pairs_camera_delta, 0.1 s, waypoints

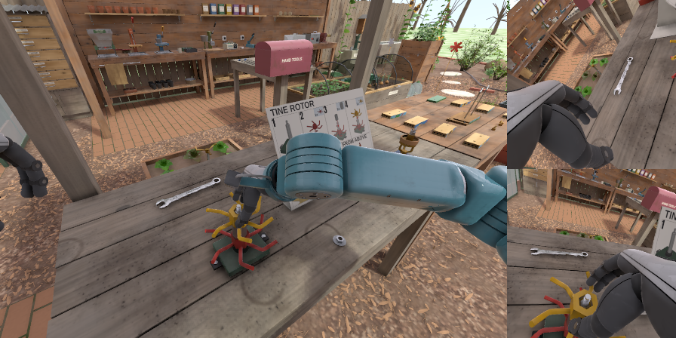R -29 81 436, -41 75 51, -7 -58 81, 55, tips 15 11 124, 21 81 126, 4 82 125. L -315 47 279, 0 82 57, 6 57 -82, 49, tips 15 -15 124, 21 -78 125, 4 -79 125. Base. Head -4 35. Camera 460, 0 -82 -57

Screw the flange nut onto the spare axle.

R: position x=+0 y=-27 z=-19 grip=+1 thumb thumb_x=+0 thumb_y=+0 thumb_z=+0 index index_x=+0 index_y=+0 index_z=+0 middle middle_x=+0 middle_y=+0 middle_z=+0 | L: position x=+0 y=-1 z=+0 rotation rx=+0.0 ry=-0.1 rz=+0.0 grip=+1 thumb thumb_x=+0 thumb_y=+0 thumb_z=+0 middle middle_x=+0 middle_y=+0 middle_z=+0 | base forward=+0 left=+0 turn_left=+0.0
